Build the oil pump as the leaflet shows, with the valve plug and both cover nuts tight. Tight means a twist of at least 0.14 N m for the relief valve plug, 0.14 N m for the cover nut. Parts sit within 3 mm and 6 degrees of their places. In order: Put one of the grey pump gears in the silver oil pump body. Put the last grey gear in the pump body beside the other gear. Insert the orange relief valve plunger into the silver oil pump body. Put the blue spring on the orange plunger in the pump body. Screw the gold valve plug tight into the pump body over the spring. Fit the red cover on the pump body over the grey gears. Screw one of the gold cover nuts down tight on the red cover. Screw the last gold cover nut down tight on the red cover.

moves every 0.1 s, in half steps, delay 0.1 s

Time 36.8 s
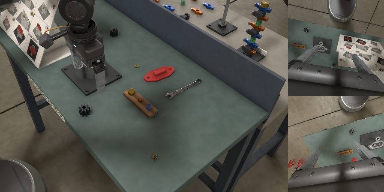C546 R465634396500600500440500580110e440544343 L405612479500600500440500580110e341520493

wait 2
R500498496
R503498488502502500500
R506496478502504498500
R508496469502508498500e488502469
R511496461504508498500e485500465
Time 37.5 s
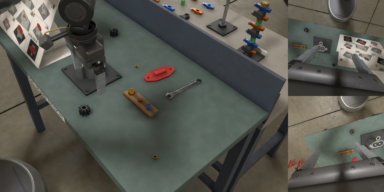C546 R466633394501600501441500581110e439544339 L405612479500600500440500580110e341520493

R511496455506510498500e481504454
R510498449506510498500e480510446
R508502442506512500500e478516440
R507506438508512501500e477522436
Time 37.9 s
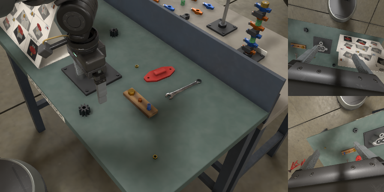C546 R468633386501600504446497584110e436545332 L405612479500600500440500580110e341520493

R503510438510514501500e473528430
R497518438512512503500e471536428
R492526441514512503500e471546428
R488536447516510505500e473556428
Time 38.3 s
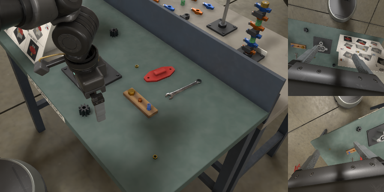C546 R469635374501599511453491588110e432550319 L405613479500600500440500580110e341520493

R483544457517508507500e477566432
R478552468517506509500e481574438
R475558482519502509500e484582445
R472562494519500509500
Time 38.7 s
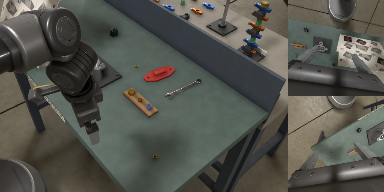C546 R466642366497597522459479589110e427563305 L405612478500600500440500580110e341520493

R471566508519496509500
R470570522519494509500e500592476
R469570538519488507500e507596486
R468568554519484507500e516598497
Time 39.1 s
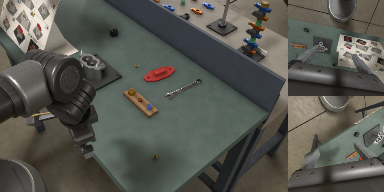C546 R461655366491593535459465584110e425579298 L405612478500600500440500580110e341520493

R465562568517480507500
R464558581516476507500e536590527
R463552591516472503500e543584541
R462544601516466501500e548572554
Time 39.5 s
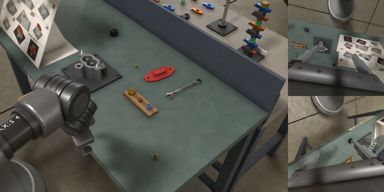C546 R453669380480587545450452572110e431601302 L405612478500600500440500580110e341520493

R458538605514464499500e553558564
R460526601510462497500e555544572
R460518599508460495500e556534580
R463512591505458492500e556516584
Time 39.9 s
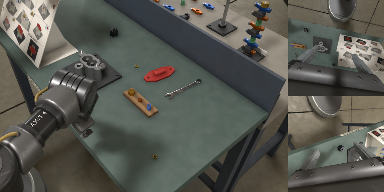C546 R447675397471584546436447556110e439609311 L405612478500600500440500580110e341520493

R467508586503458488500e555504590
R472502576501458484500e553490592
R475498568499458484500e547476590
R482496557495458482500e543460590
